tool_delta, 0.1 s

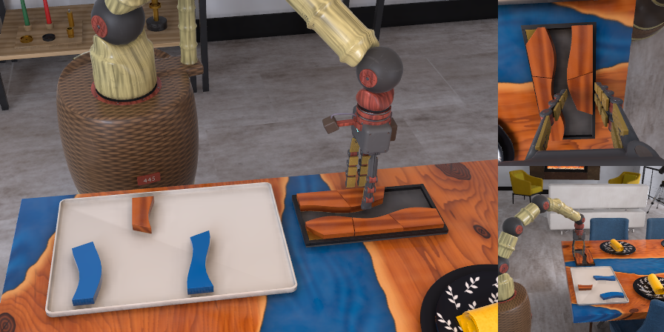R 237 852 1014, 0 100 0, -14 0 99, 60. Base. Camera 1678, 0 62 79, 100 -1 0

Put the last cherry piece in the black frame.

R500500478505495505504 B500500500
